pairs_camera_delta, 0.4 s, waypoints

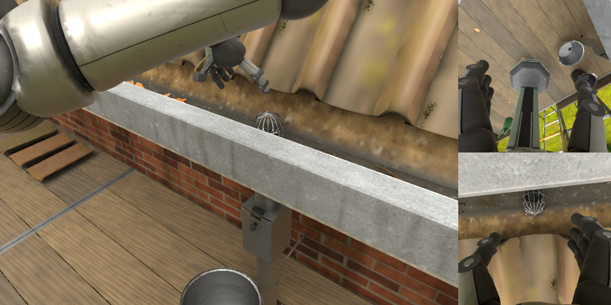R 35 -168 845, 41 47 78, -74 -33 59, 106, tips 0 -63 145, 23 61 147, 0 61 147, -23 61 147. L -495 -217 834, 5 82 56, 99 -10 5, 126, tips 0 76 145, 23 -74 147, 0 -74 147, -23 -74 147. Camera 1352, -6 -82 -57

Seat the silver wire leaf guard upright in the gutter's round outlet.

R: position x=-3 y=-3 z=-4 rotation rx=+0.2 ry=+0.3 rz=+0.0 grip=-1 thumb thumb_x=+0 thumb_y=+0 thumb_z=+0 index index_x=+0 index_y=+0 index_z=+0 middle middle_x=+0 middle_y=+1 middle_z=+0 ring ring_x=+0 ring_y=+0 ring_z=+0 | L: position x=+0 y=+0 z=+0 rotation rx=+0.0 ry=+0.0 rz=+0.0
